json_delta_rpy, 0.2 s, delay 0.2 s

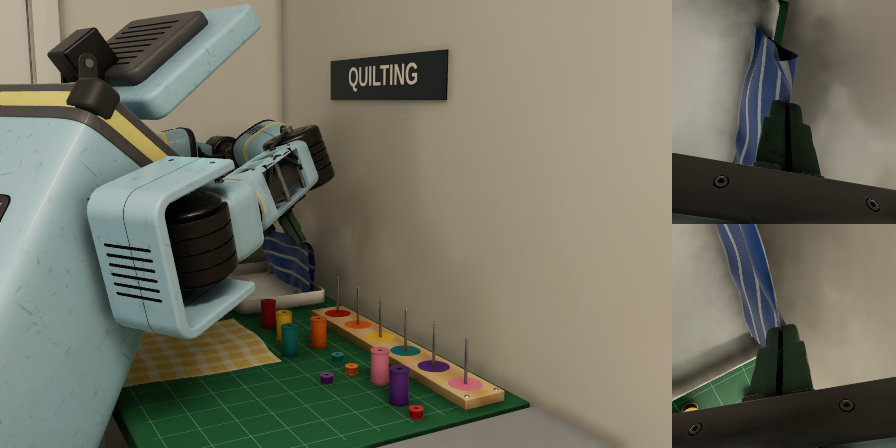R 692 -19 132, 44 -28 -86, 72 -46 52, 2. L 779 116 129, 43 -27 -86, 72 -47 51, 2. Base. Camera -560 -808 418, 86 48 -17, 49 -87 0

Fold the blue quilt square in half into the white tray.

{"right": {"position": {"x": -9.1, "y": 5.0, "z": -11.3}, "rotation": {"roll": 1.1, "pitch": 2.0, "yaw": 0.0}, "grip": 0.00}, "left": {"position": {"x": -9.1, "y": 6.1, "z": -10.4}, "rotation": {"roll": 0.8, "pitch": 1.3, "yaw": 0.0}, "grip": 0.00}}
